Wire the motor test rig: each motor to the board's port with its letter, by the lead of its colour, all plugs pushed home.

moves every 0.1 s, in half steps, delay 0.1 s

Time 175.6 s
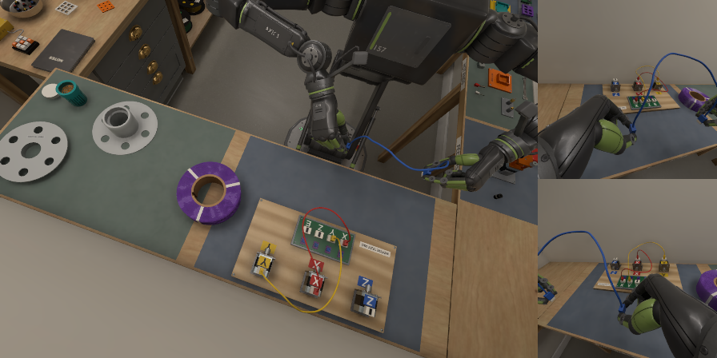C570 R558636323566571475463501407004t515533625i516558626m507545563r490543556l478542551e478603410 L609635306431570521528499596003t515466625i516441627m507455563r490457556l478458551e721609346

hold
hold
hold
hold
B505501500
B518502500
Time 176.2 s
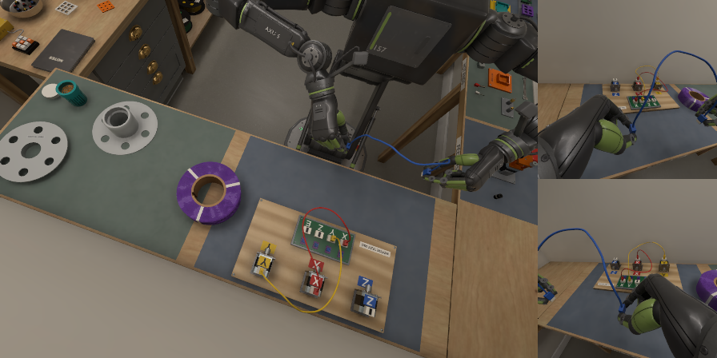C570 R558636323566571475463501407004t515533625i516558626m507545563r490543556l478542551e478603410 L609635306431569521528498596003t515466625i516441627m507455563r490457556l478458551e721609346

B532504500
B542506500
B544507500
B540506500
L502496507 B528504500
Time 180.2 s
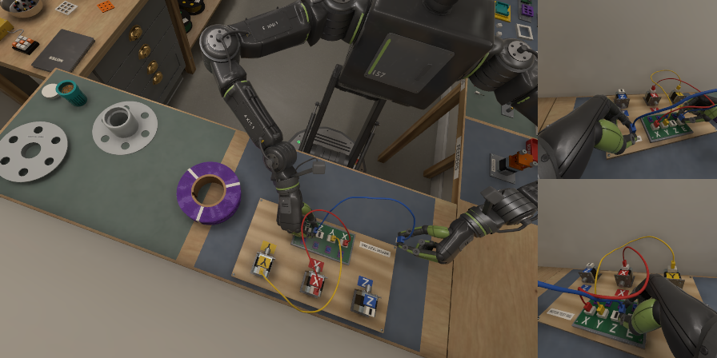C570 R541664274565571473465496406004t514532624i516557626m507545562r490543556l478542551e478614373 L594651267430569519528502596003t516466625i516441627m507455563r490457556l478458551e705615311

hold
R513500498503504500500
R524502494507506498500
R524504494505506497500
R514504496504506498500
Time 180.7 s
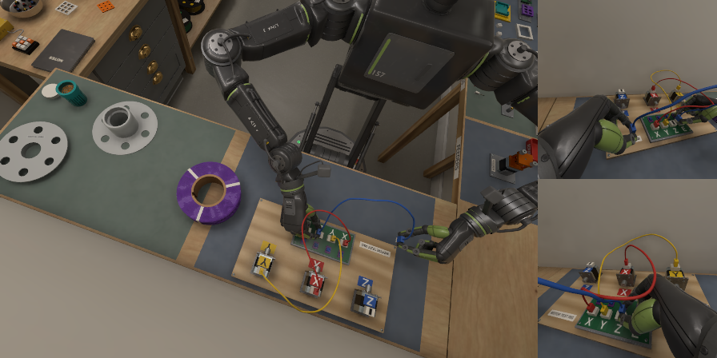C570 R544664273565571473462499407004t514532624i516557626m507545562r490543556l478542551e479614371 L594651267430569519528502596003t516466625i516441627m507455563r490457556l478458551e705615311

R507504501
R503498503
hold
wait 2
R499500502
R499502502
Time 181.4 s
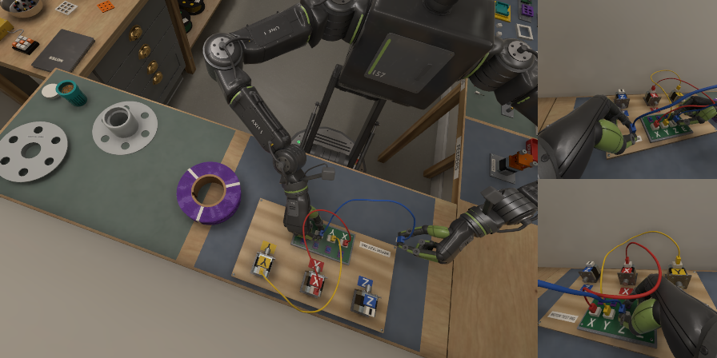C570 R545665272565571473460501408004t514532624i516557626m507545562r490543556l478542551e480616369 L594651267430569519528502596003t516466625i516441627m507455563r490457556l478458551e705615311

R500504503
R500504503
R500506503
R500508503
R502510501t501513497i502486496m500500501
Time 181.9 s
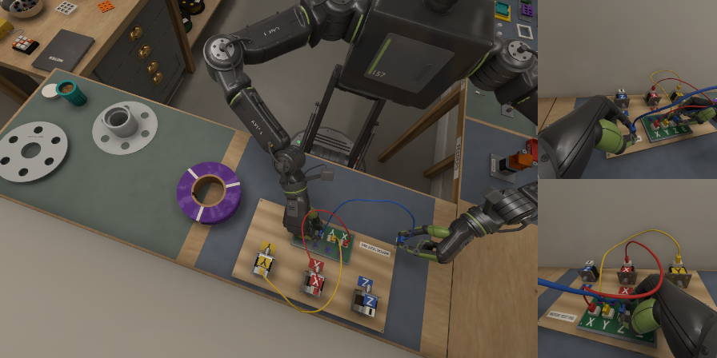C570 R545666272565571472461500408004t514532624i516557626m507545562r490543556l478542551e480617369 L594651267430569519528502596003t516466625i516441627m507455563r490457556l478458551e705615311

Rt502515496i503484495
Rt501517495i503483493
Rt501519494i503482492
Rt501521493i503480492
Ri504480492m500500499
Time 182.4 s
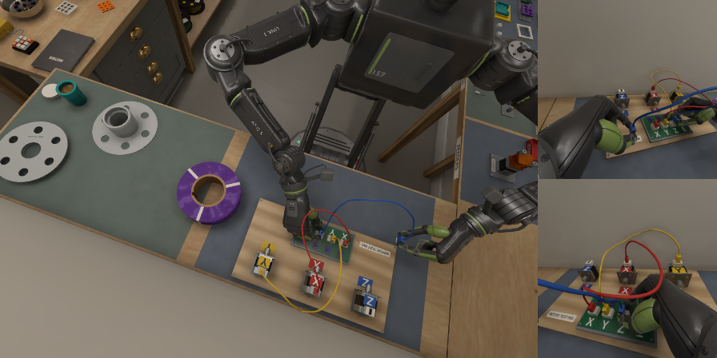C570 R545667272565571472460500408004t515531625i516555626m507545563r490543556l478542551e480617369 L594651267430569519528502596003t516466625i516441627m507455563r490457556l478458551e705615311

hold
R500510500
R501512498
R502514504
R504516508
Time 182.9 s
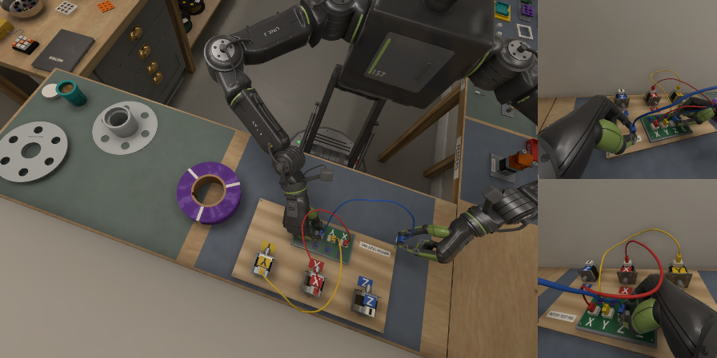C570 R545667272565571472461500408004t515531625i516555626m507545562r490543556l478542551e480617369 L594651267430569519528502596003t516466625i516441627m507455563r490457556l478458551e705615311

R505518507
R503518503
R503516503
hold
hold
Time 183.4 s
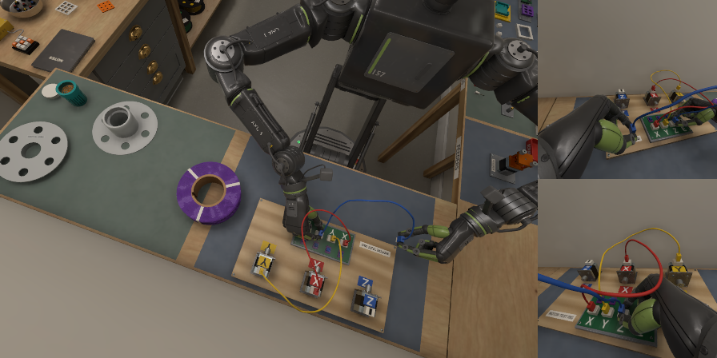C570 R545667272565571472460500408004t516532625i516555626m507545562r490543556l478542551e480618370 L594651267430569519528502596003t516466625i516441627m507455563r490457556l478458551e705615311

R502506501t500516495i502485494
R500498503t500506499i501495499
R500498503t500499500i500501500
R500496503t500497500i500503500
R503488503497498500500t500495499i499504499
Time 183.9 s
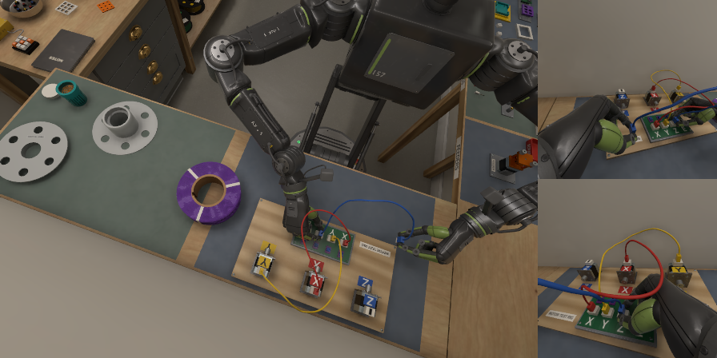C570 R545667272565571473461501408006t515530625i516557627m507545562r490543556l478542551e480617369 L594651267430569519528502596003t516466625i516441627m507455563r490457556l478458551e705615311

R505478504494496500500t500495500i499509499m500499505r500498503l501498502
R505474504493494499500t500498500i499507499m500499504r500499503l501497503
R505476504493494499500t500503500i499504500m500499507r500498506l500498505
R503484503r500499504
Ri500499500m499501504r500500502l501500502
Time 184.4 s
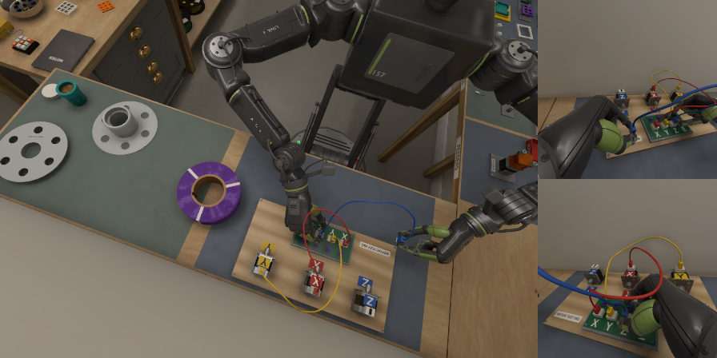C570 R546662273566570472464496407012t515527625i515566626m507543569r490541561l478539555e479616371 L594651267430569519528502596003t516466625i516441627m507455563r490457556l478458551e705615311

Rm499501503r500500502l501500502
Rr500500502
Rt500505500i501495500m500499503r500499504l500500503
hold
Rt500505500i500495500
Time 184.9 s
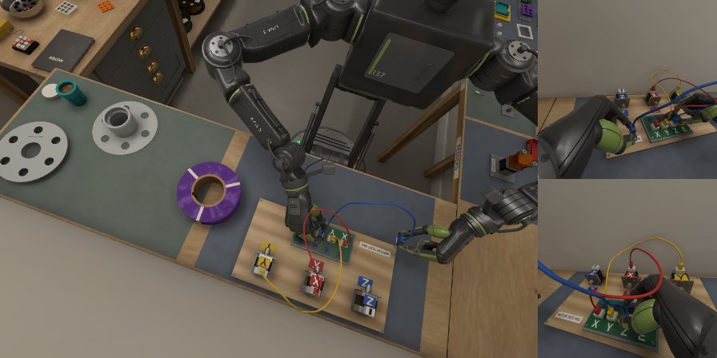C570 R546662273566570472464496407007t515531625i516562626m506543573r490540565l478539559e479616371 L594651267430569519528502596003t516466625i516441627m507455563r490457556l478458551e705615311

R500500503t500505500i500495500
Rt500505500i501495500
Rt500505500i501494500
Rt500505500i501494500
Rt499505500i500494499
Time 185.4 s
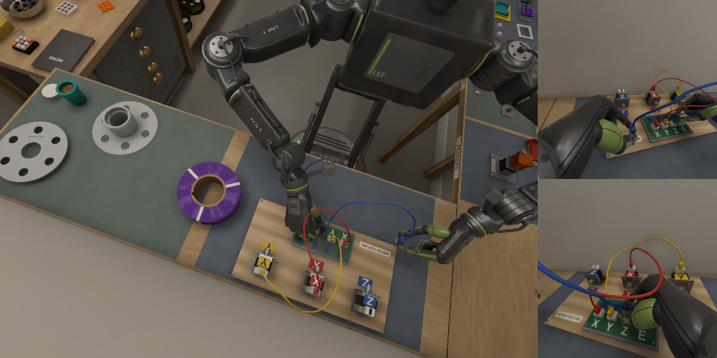C570 R546662273566570472464496407000t515538625i516556626m506543574r490540566l478539560e479616371 L594651267430569519528502596003t516466625i516441627m507455563r490457556l478458551e705615311

Rt500507499i501493498
Rt500508499i501493498
Rt500506498
Rt500511496i502488496m500500498r500500498l501501498
Ri502487496m500500497r500500497
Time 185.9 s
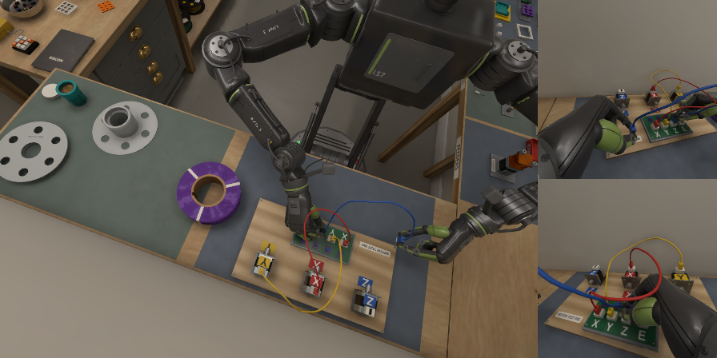C570 R546662273566570472464496407000t515540626i516554626m506543574r490540566l478539560e479616371 L594651267430569519528502596003t516466625i516441627m507455563r490457556l478458551e705615311

Rt500510497i501490497m500500497r500500497l501500497
Rm500500497r500500497l500500497
Rm500500497r500500497
R502500501m500500497r500500497l500500498
R502506501t500511496i502489496m500500497r500500497l501501498
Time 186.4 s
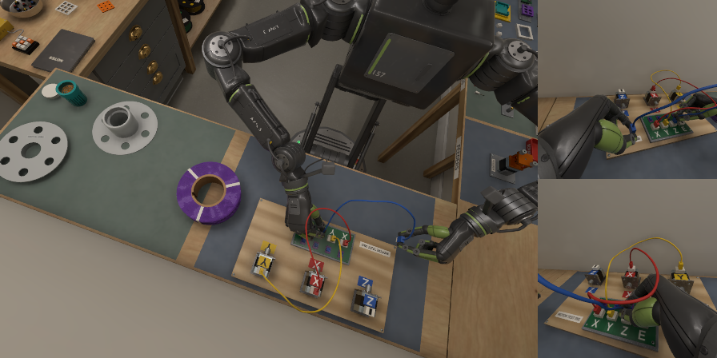C570 R546662273566570472464496407000t516540625i516553626m506543569r490540561l479540555e479616371 L594651267430569519528502596003t516466625i516441627m507455563r490457556l478458551e705615311

R500512503m500500497r500501498
R499514502t500512496i502488496r500501498l500501498e501504498
R499512502t500515495i502487495m500501498r500501498e502496494
Rt500517495i502486495m500501498r500501498l500501498e502498494
Rt500518494i503484494m500501498
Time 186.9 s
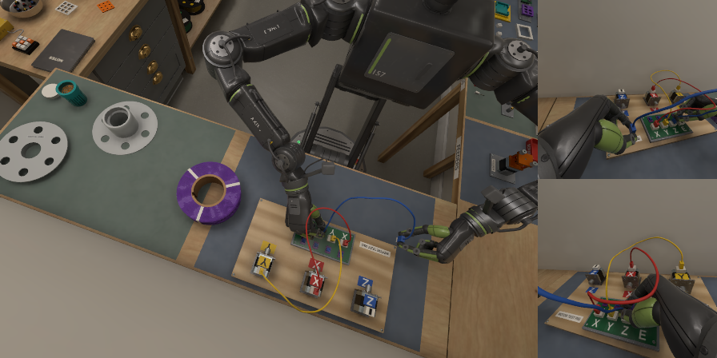C570 R546663273566569472464496407000t516539625i517552626m506544565r490541558l479541553e479616370 L594651267430569519528502596003t516466625i516441627m507455563r490457556l478458551e705615311

R496510502t500519493i503483493m500501498r500501499l500501499
R494510500
R493510502r499501499
R493514502
R496520502
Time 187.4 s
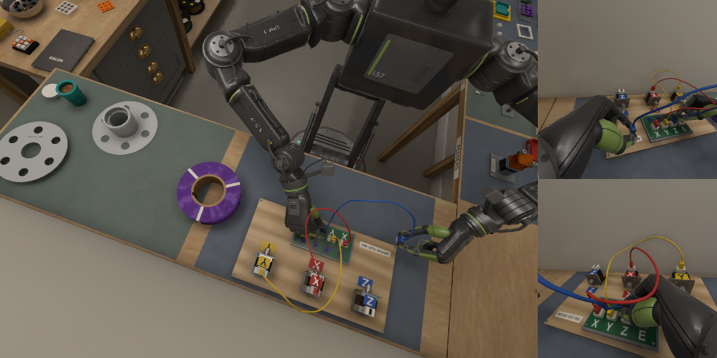C570 R546663273566569472465496407000t518541625i518553626m506545563r490542557l478542551e479616370 L594651267430569519528502596003t516466625i516441627m507455563r490457556l478458551e705615311

R497524500r500501499
R497526497
R497526500
R498526506 Lt500489497
R493526505
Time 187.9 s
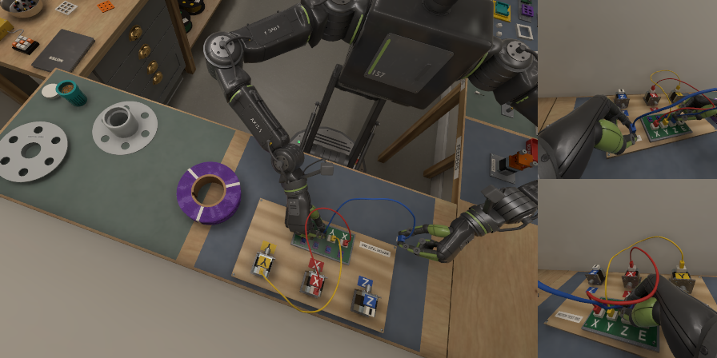C570 R546664273567569471465495407000t518541625i519552626m506545563r490543556l478542551e480616370 L594651267430569519528502596003t516466625i516441627m507455563r490457556l478458551e705615311

R492518501
R496518499
R501520498
R499520502
R496520505
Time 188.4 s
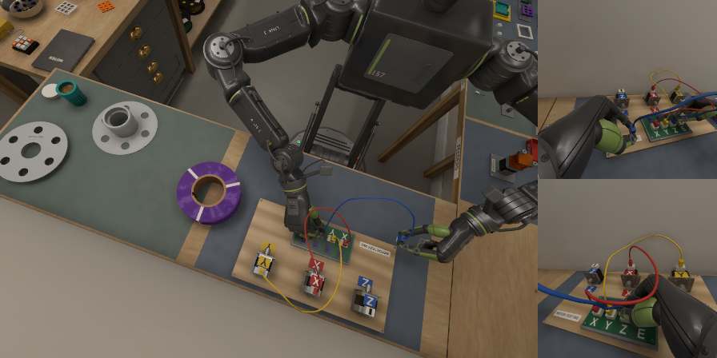C570 R546664273567569471464495407000t518541625i519552626m506545563r490543556l478542551e479617370 L594651267430569519528502596003t515466625i516441627m507455563r490457556l478458551e705615311

R494520500
R493520496
R495520496
R497520500
hold
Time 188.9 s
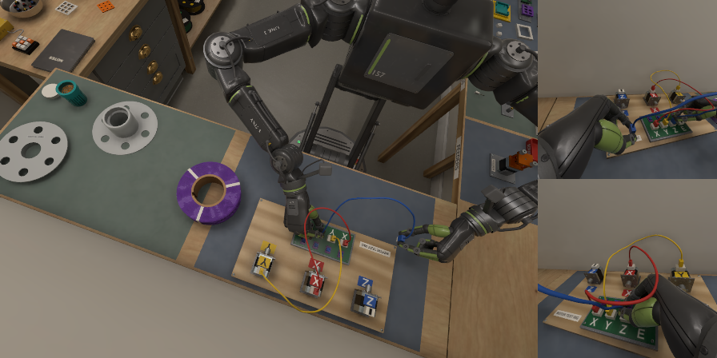C570 R546664273567569471465496407000t518541625i519552626m506545563r490543556l478542551e479617370 L594651267430569519528502596003t515466625i516441627m507455563r490457556l478458551e705615311

hold
hold
R497518500 Lt502489497
R497516500t498511496i500489496m500499502r500499502l501499501
R497512500t497497499i498502499m500499506r500498506l501498505
R499508502502500501500t497487500i497513500m500499510
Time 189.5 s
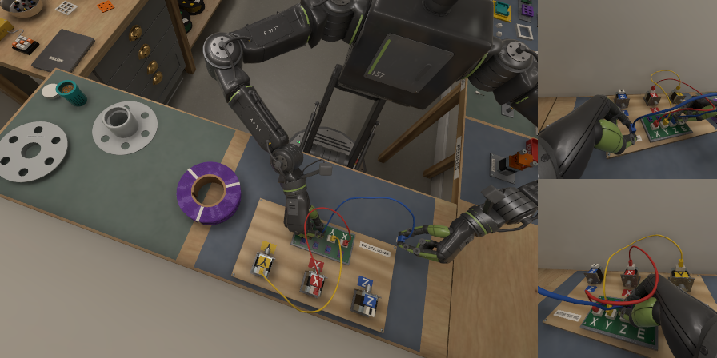C570 R546664273567569471465496407000t518541625i518553626m506544564r490542557l478541552e479617371 L594651267430569519528502596003t515466625i516441627m507455563r490457556l478458551e705615311

R499502502500500500500t497485500i497516500m500500509r500499507
R496496505t496484500i497514499m500500505r500499505l500500502 L498496499
R492488509t496488499i499505499r500499503 L493494486
R487482512t499497500i500500499r500500502l500500502 L486490467502500501500e477490481
R480482514t500502500i500498500r500500501 L477486438502498501500e458486467
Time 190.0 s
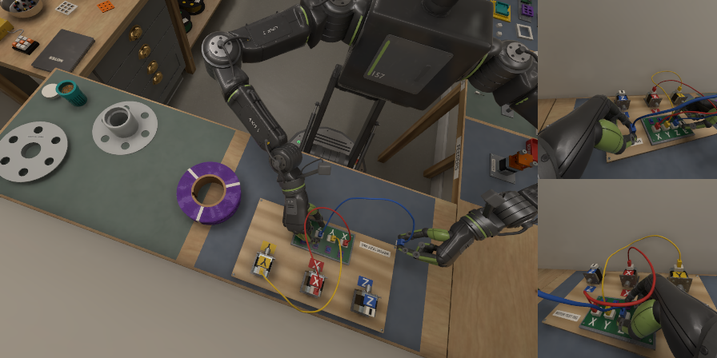C570 R545664273567569472464496407017t514524624i515568625m506544574r490540565l478540557e479617371 L594651265430569519528502596003t515466625i516441627m507455563r490457556l478458551e704615310

R479484516 L469482413
R484488528l500499501 L462482402503498500500
R492486540 L462480399503498500500t502487496i501513496
R501486551 L464482404t503485495i502515495
R509490557502500501500l501500501 L467486412500496500500t503483494i503517494
